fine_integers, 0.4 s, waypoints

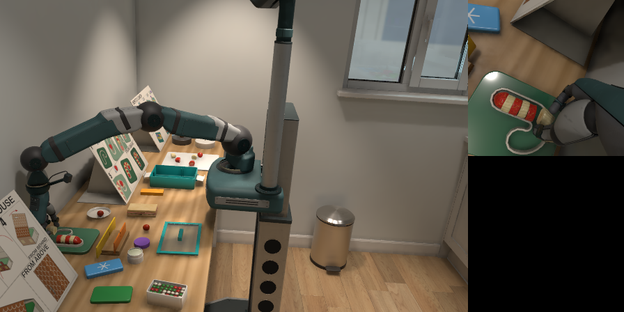R 609 308 927, -16 -58 -80, 22 77 -60, 1, tips 17 45 124, 16 79 108, 6 44 74. Base. Camera 31 1397 1621, 2 -93 -36, -100 -5 6
60900,30829,92674,-3956,-28739,9608,115,1719,4501,12367,1566,7869,10848,612,4362,7411,0,0,0

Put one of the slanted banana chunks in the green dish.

61154,30763,91375,-3772,-28753,9657,0,1795,5310,12057,1616,7419,10779,613,4363,7422,-4,-1,2
